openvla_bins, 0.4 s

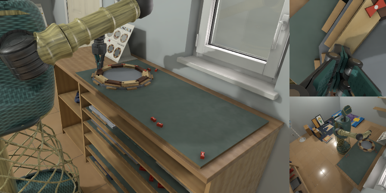R -292 -200 1550, -5 88 47, 97 16 -21, 0. Base. Camera 625, 5 -88 -46

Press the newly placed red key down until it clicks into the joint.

128 131 130 128 128 128 0 128 128 128
